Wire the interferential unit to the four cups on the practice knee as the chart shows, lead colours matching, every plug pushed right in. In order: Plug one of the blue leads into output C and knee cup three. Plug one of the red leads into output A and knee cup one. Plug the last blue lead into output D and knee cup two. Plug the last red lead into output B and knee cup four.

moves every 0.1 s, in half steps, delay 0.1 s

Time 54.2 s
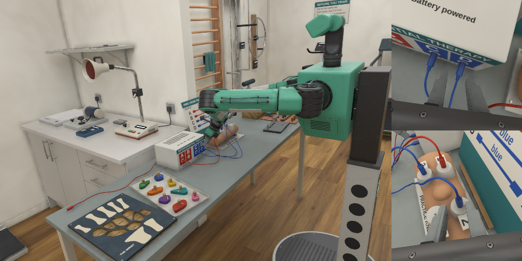C520 R548651722439565455440498580028e660596701 L501664639456586523547500588028e510574545

R507452474525496470500e486428508 L485432474500462500500e501462502
R501458466525496470500 L478436472500462500500e502470499
R497456464526498472500 L471444467500462500500e499478493
R495460458525498470500 L463448463500462500500e499478493
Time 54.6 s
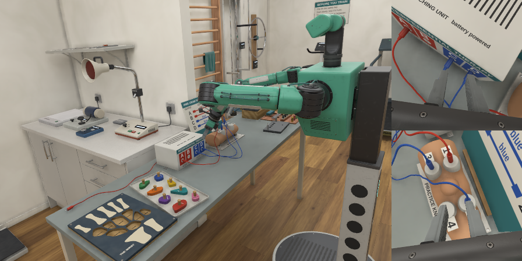C520 R549642717455584468437496578028e661581704 L497650634451587510521500598028e510566544

R494462457525496470500 L457460458500462500500e498484491
R493468455525496470500 L451470454500462500500e496492485
R491470453525496470500 L449478451500462500500e495498484
R490472452525498470500 L447484448500462500500e495504487
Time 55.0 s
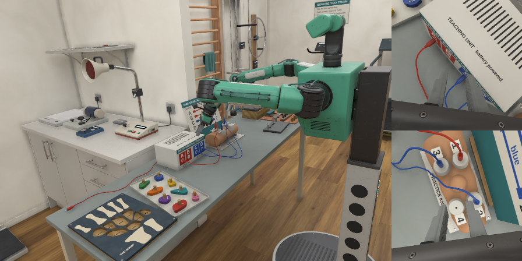C520 R547635708475595484435496576028e653568702 L488642625450587497493500600028e509562541

R489476450526498472500 L447492448500462500500e496504488
R492480451526496472500 L448496449500462500500
R491482449525496470500 L448496449500462500500
R489486447525498470500 L451500450498462501500
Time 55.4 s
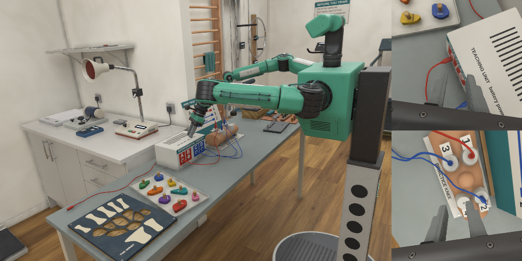C520 R545630698496600502432496573028e641558696 L477641615453587483465500594028e508562537

R489490447523498472500 L451502450498462501500
R491492449525498473500 L451504450500462500500e499512498
R489494447526496472500 L451504450500462500500e500510503
R489496447525496470500 L453506453500462500500
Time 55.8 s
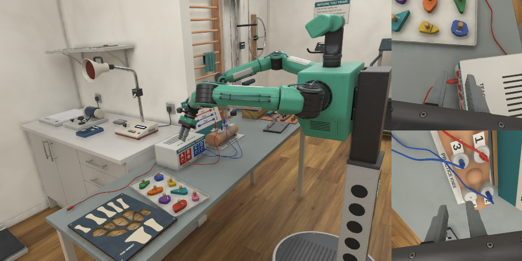C520 R542629688516597520430497571028e626552686 L466642604460587470440500580028e507564534

R491498453522498476500 L460512458500466500500
R492500461518498481500 L467514465501472502500
R495500471513498485500 L477512474500480503500
R497500477507500489500 L486510483498488501500
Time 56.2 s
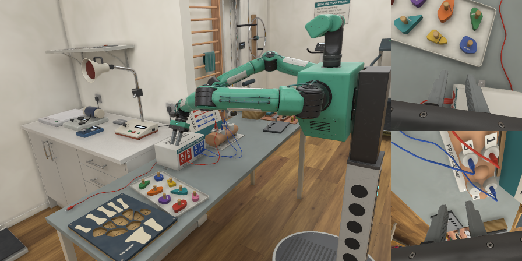C520 R539629678532588534428499569028e612551674 L457645596468587462423500564028e506567533

R500500487 L494504492
R503498495502500499500
R506498501
hold
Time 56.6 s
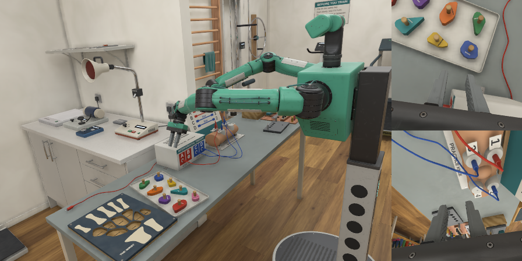C520 R539629676535586537428500569028e608552670 L455646594469587460421500562028e506569534

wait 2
R504498502
R505500503 L504496502
R505500503
hold
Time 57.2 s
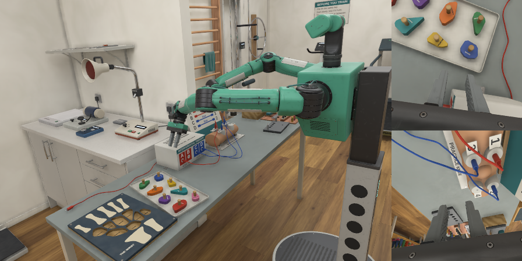C520 R539629676535586537428500569028e608552670 L455646594469586460421500562028e506569534

L504498499
hold
hold
B502504500
B506511501
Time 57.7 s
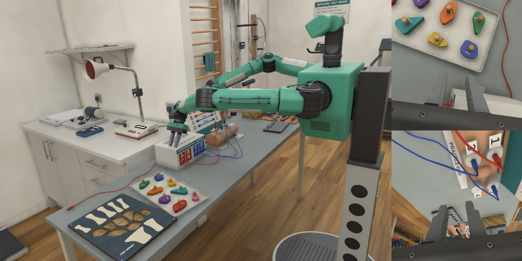C520 R539629677535586537428500569028e608552671 L455646594469586460421500562028e506569534

B510519502
B514526503
B518533503
B521539503
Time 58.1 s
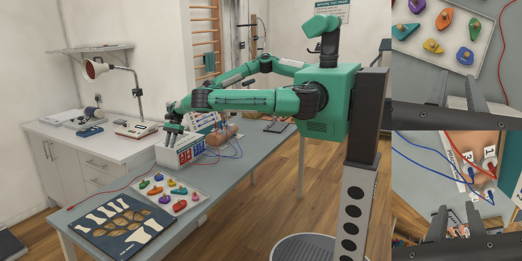C520 R532629673534586537428500569028e600553667 L448646591469586460421500561028e499569530

B524545504
B527550505
B529554505
B531558506
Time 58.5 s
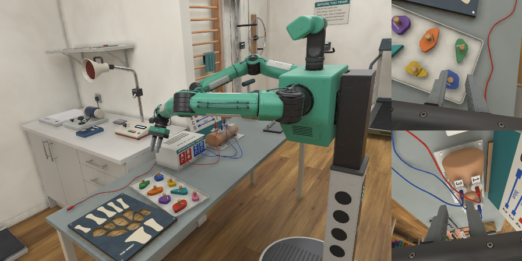C520 R511629664534586537427500568028e579553658 L428646580470586460420500561028e480569520

R502498499 B533561506
B534563506
B534564506
B534564506
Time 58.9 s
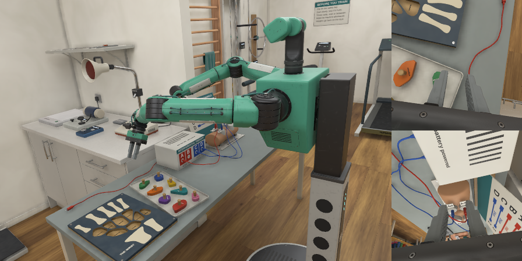C520 R482629650534586538426500567028e551552646 L401646565470586459419500559028e454569506

B534564506
B533563506
B532560506
B530556506
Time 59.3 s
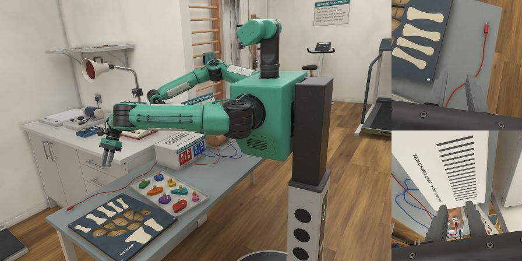C520 R452629635533586538425500566028e521552632 L372646548471586459418500558028e426569490

B528552505
B525547504
B523542504
B519535504
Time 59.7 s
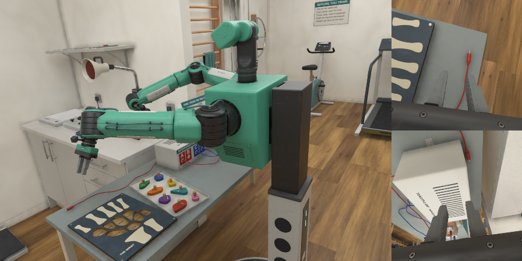C520 R427629622532586539424500565028e497552620 L349646534472587459418500557028e404569477

B516529503
B512522502
B508515501
B503507501
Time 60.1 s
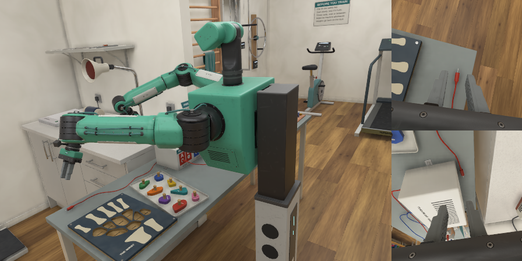C520 R413629614532586539423500564028e483552613 L335646526472587458417500556028e391569469

hold
hold
hold
hold
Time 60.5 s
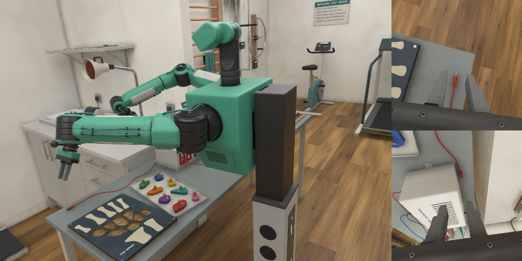C520 R411629613532586539423500564028e481552612 L334646525472586458417500556028e389569468

hold
hold
hold
hold
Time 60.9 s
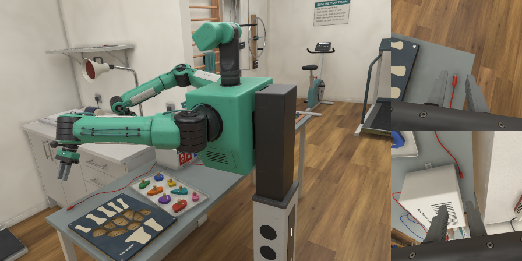C520 R411629613532586539423500564028e480552612 L334646524472587458417500556028e389569468

hold
hold
L502520503
L503546508
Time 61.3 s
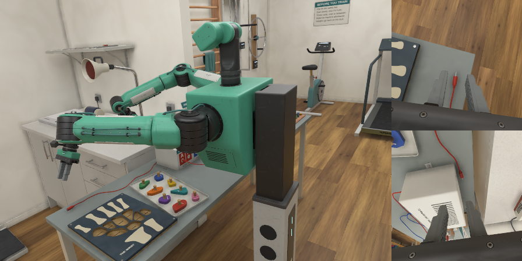C520 R411629613532586539423500564028e480552612 L334646524472586458417500556028e389569468

L503576512
L501592516
L502594513e516560542
L503580508e515550538
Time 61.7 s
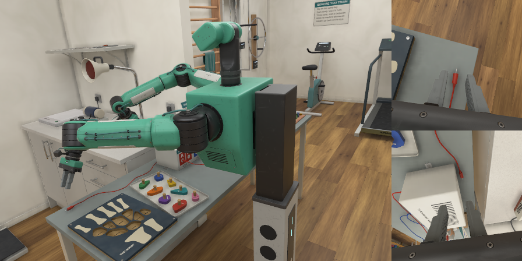C520 R411629613532586539423500564028e480552612 L334661527472586458417501555028e390579473

L504556502
L504536499
L503516501
hold
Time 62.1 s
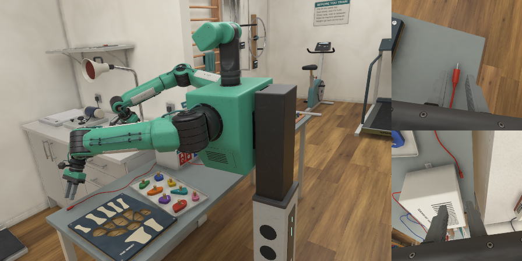C520 R411629613532586539423500564028e481552612 L334674528472586458417500555028e392586478

hold
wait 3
L503496498
hold
hold
